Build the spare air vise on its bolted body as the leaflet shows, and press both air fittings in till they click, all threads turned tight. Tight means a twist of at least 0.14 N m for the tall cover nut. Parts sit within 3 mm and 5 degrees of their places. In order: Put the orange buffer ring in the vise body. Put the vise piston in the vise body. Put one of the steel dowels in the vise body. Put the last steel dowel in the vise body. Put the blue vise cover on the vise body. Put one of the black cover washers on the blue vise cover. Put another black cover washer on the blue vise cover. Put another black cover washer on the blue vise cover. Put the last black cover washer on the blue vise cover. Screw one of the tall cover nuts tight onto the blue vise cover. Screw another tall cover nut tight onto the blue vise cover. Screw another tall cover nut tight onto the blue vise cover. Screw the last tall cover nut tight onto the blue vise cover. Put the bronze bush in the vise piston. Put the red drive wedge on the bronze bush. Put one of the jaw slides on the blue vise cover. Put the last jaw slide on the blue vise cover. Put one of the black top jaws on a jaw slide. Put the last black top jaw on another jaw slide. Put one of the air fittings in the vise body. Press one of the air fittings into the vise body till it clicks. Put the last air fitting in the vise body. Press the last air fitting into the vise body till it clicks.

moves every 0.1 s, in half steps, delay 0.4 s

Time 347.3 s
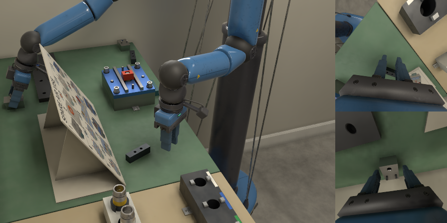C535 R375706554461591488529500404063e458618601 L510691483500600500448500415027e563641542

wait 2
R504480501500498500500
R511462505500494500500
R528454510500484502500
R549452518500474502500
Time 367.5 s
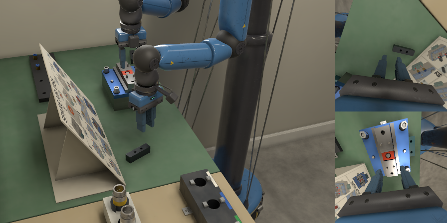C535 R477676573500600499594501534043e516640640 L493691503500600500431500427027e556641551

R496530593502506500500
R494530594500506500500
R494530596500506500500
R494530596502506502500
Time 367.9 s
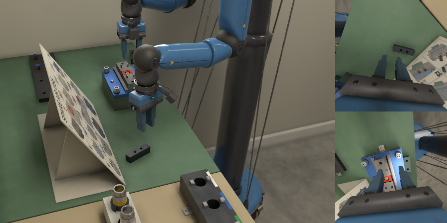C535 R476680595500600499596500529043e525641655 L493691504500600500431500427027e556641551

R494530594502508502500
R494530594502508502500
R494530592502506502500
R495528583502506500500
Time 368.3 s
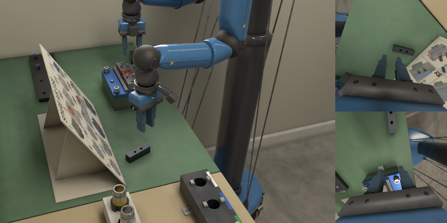C535 R475686616501600499597499524043e538639663 L493691503500600500431500427027e556641551

R497530567
R496532547502504502500
R497528527
R499522510
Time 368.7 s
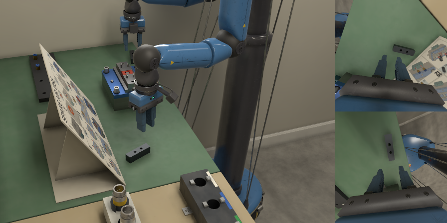C535 R474693636500600499598500519043e550637660 L493691504500600500431500427027e556641551

R498512502
hold
hold
hold
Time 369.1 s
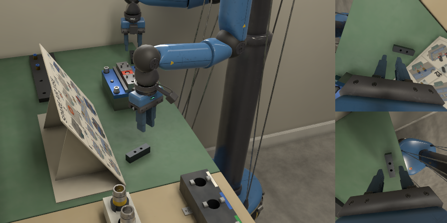C535 R473700647500600500599500516043e553636654 L493691503500600500431500427027e556641551

hold
R500510500
R500522500
R500530500
R498530500
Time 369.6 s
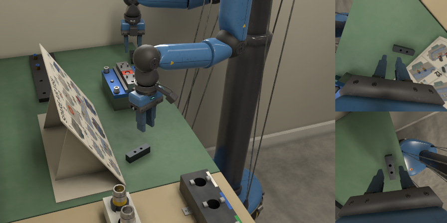C535 R473701647500600500599500516043e553636654 L493691503500600500431500427027e556641551

R500524500
R500516500
hold
hold
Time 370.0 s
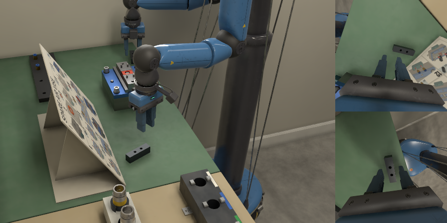C535 R473705647500600500599500516043e552636654 L493691504500600500431500427027e556641551

R500500500500500500467
hold
hold
hold
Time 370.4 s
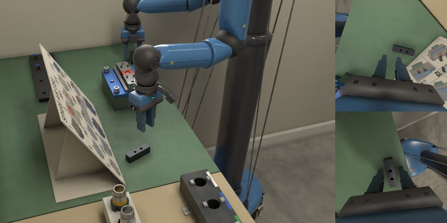C535 R473709647500600500599500516043e551636654 L493691504500600500431500427027e556641551

hold
hold
hold
hold
hold
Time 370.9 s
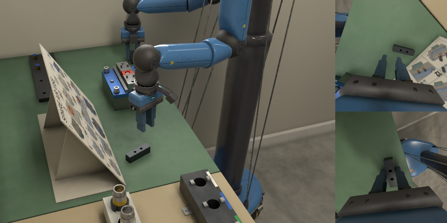C535 R473709647500600500599500516022e551636654 L493691504500600500431500427027e556641551

hold
R499480496500502500500
R498460488500506500500
R498442466500522500500
R499432444498536500500
R497430432498544500500
R496432426500550498500
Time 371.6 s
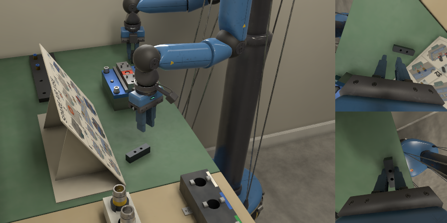C535 R473708647500600500599500515021e552636655 L493691504500600500431500427027e556641551

R496436422500552498500
R495438420498552500500
R495444416498554500500
R496452412498558498500
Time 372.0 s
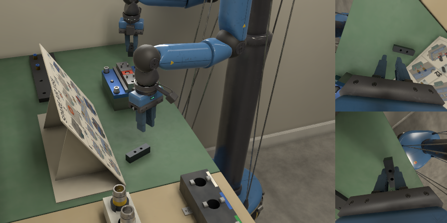C535 R472694636499600500600501491021e549637660 L493691504500600500431500427027e556641551

R496464408498560498500
R496476406500562500500
R496486410500558500500
R495494418498552498500
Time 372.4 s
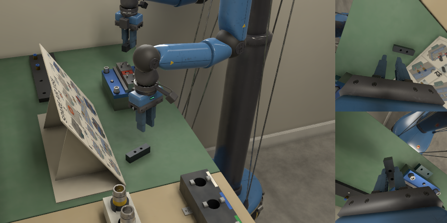C535 R471681619499600500588501453021e537639661 L493691504500600500431500427027e556641551

R497506434498544498500
R498514452498534500500
R499518474500518500500
R499516490500506500500
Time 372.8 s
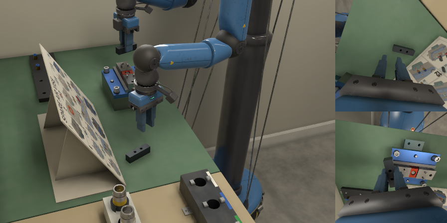C535 R470676599499600501558501419021e524641653 L493691503500600500431500427027e556641551

R500510498
hold
hold
hold
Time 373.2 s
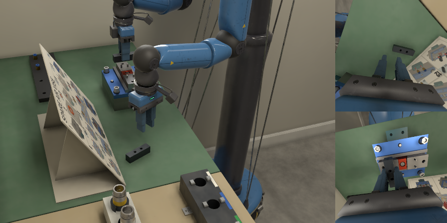C535 R470678588500600500536500407021e519641647 L493691503500600500431500427027e556641551

hold
R502500502
R502504502500502500500
R502506502
R502506502
R502508500
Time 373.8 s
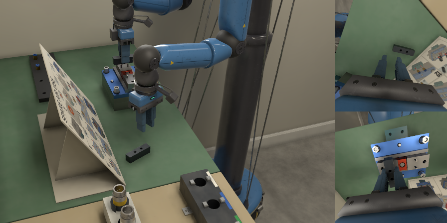C535 R470680587500600500536500407021e519641647 L493691503500600500431500427027e556641551

R500508500
R500508500
R502510500
R502508500
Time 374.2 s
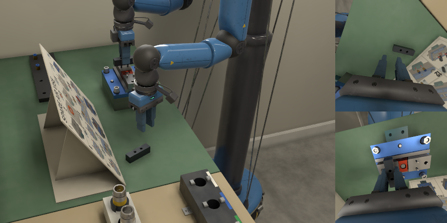C535 R470682588500600500535500406021e520641648 L493691504500600500431500427027e556641551

R502506502
R502504502
R500502500
R500500500
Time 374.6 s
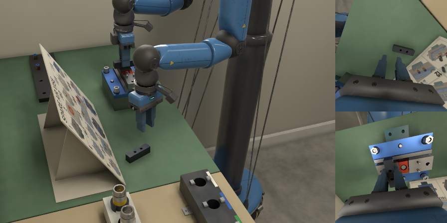C535 R470684588500600500535500406021e520641648 L492691503500600500431500427027e556641551

hold
hold
R500502500500500500510
R500500500500500500508
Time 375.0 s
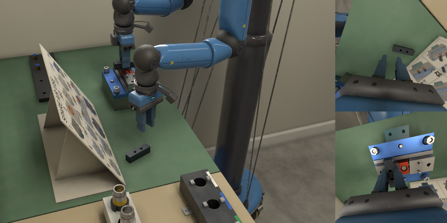C535 R470685588500600500535500406021e520641648 L493691503500600500431500427027e556641551

hold
hold
hold
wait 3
R500482500 L500500498500488500516
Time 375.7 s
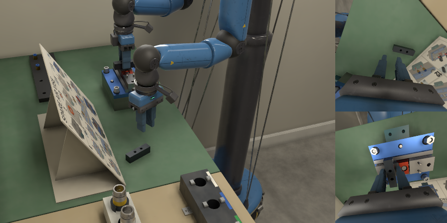C535 R470685588500600500535500406029e520641648 L493691504500600500431500427027e556641551

R496462503 L497502494500472500500
R478454515 L494506489500456500500
R455456528498502500500 L494508485500442500500
R437474541500504500500 L492508485500436500500
R424494550502504500500 L492508485500434500500
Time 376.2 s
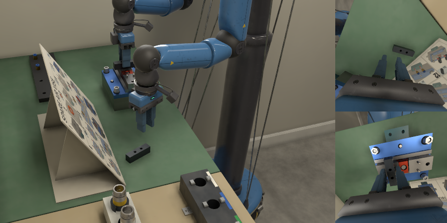C535 R470683588500600500535500406029e520641648 L492691503500600500436500423027e556641551

R419506555 L492506485500434500500
R421514555500504500500 L492506485500434500500
R420518553 L494508485500434500500
R422522551502504502500 L494508485500434500500
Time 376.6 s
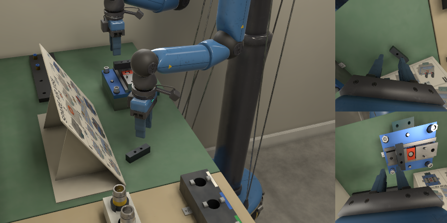C535 R459675595500600499533499406029e517641646 L491693500500600500476500403043e554641549

R426524548 L494506485500436500500
R431524545502504502500 L494508485500442500500
R442520538 L494512489500452500500
R454516530500502502500 L497516492500462500500
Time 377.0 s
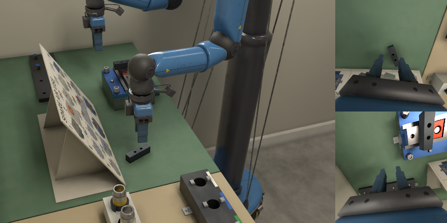C535 R441678607501600499531499405029e510640644 L489695497500600500526500404043e552641547

R468512520 L499522496500478500500
R481508513 L500522498500492500500
R491502507 L500512500
hold
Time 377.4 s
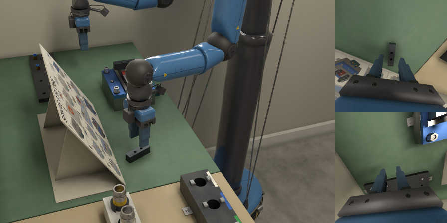C535 R427683616501600500529500404029e502638644 L488697494500600500563500422043e549641545

L500500500
hold
hold
L500510500
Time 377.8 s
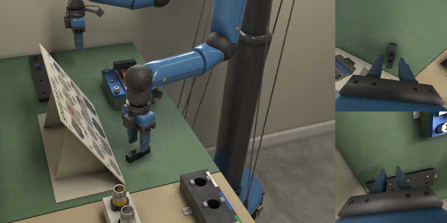C535 R423685619500600500528500404029e499638644 L488701493500600500568500427043e549641545

L500522500
L498530498
L498530498
L498524500
L500516500
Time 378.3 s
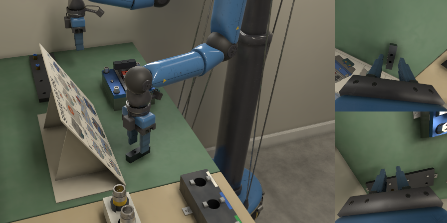C535 R423685619500600500528500404029e499638644 L488703493500600500568500427043e549641545

L500508500
hold
hold
L502498502500500500467
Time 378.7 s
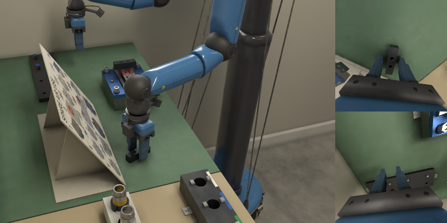C535 R423685619500600500528500404029e499638644 L487709493500600500568500427043e548641544

hold
L500500500
hold
hold
hold
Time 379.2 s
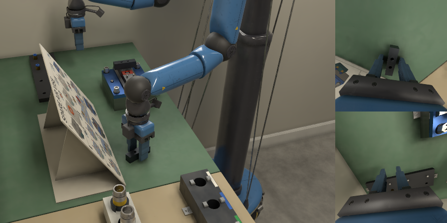C535 R424685619500600500528500404029e499638644 L487709493500600500568500427043e548641544

hold
hold
L501480504
L498462514500502500500
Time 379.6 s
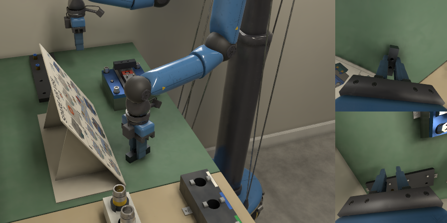C535 R424685619500600500528500404029e499638644 L487709493500600500568500427021e548641544

L493454541500506500500
L489454570500510500500
L487458586500512500500
L486462591500512500500
L486464593500514500500
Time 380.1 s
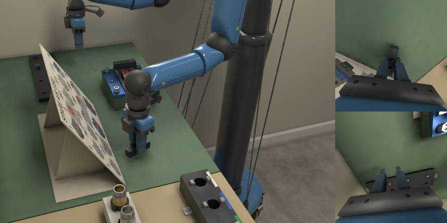C535 R423685619500600500528500404029e499638644 L487704495500600500567500426021e549641545

L486466593502514500500
L486466591502512500500
L486464593502512500500
L486464593502514502500
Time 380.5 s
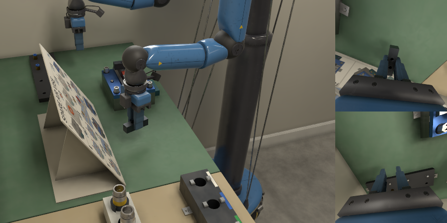C535 R424685619500600500528500404029e499638644 L484695515500600499560499420021e555641549

L486464593502514502500
L486464593502514500500
L484464593500514500500
L486466589500512500500
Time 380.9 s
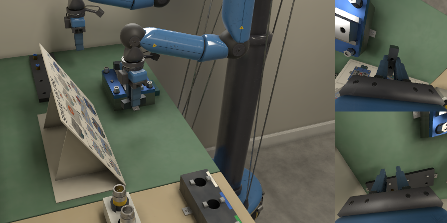C535 R423685619500600500528500404029e499638644 L481688535500600500552500415021e559641550

L487470582502510500500
L489480570502510500500
L491494556502508500500
L494506531
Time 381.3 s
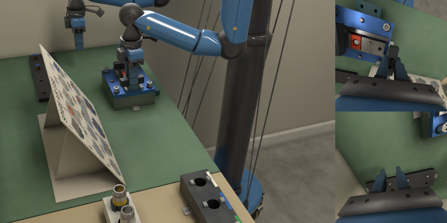C535 R424685619500600500528500404029e499638644 L478681555500600499542499409021e556641548

L497514510
L500510502
hold
hold
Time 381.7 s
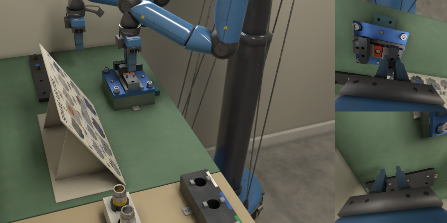C535 R423685619500600500528500404029e499638644 L476678569500600500537500407021e551641549

hold
hold
hold
hold
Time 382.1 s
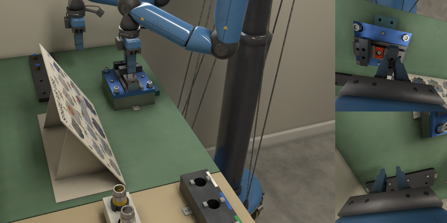C535 R424685619500600500528500404029e499638644 L476680570500600500537500407021e551641549

L500498502
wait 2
L500496500
hold
L500498500
L500502500500502500500
L502506498
L502508498
L500508500
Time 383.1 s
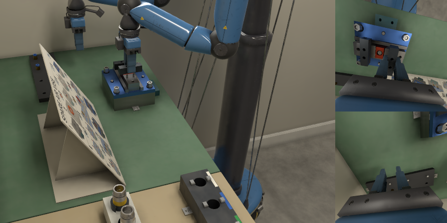C535 R423685619500600500528500404029e499638644 L476680570500600500537500407021e551641549

L500508500
L500508500
L502508500
L500508500
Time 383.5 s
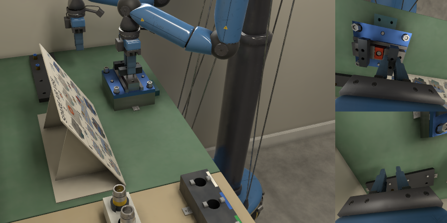C535 R423685619500600500528500404029e499638644 L476681570500600500536500407021e551641549

L500508500
L500506500
hold
hold
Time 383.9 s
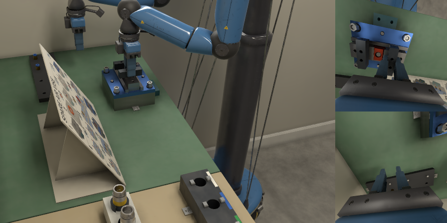C535 R424685619500600500528500404029e499638644 L476684570500600500536500407021e552641549

hold
L500500500500500500510
L500500500500500500508
hold
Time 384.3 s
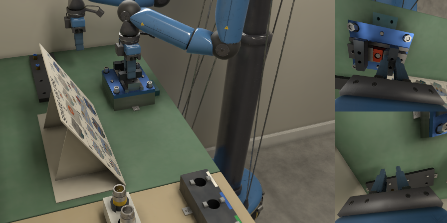C535 R424685619500600500528500404029e499638644 L476685570500600500536500407021e552641549

hold
hold
hold
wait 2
R484496504 L502478500
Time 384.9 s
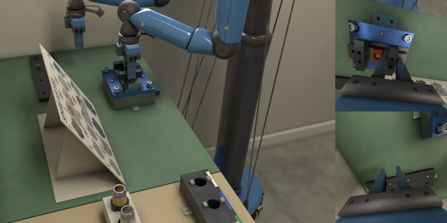C535 R424685619500600500528500404029e499638644 L476685570500600500536500407029e552641549

R465492509 L505458495
R441490514 L516458470500502500500
R426488518 L533470441
R422484518 L544490422500502500500
R428484518 L549508411498504500500
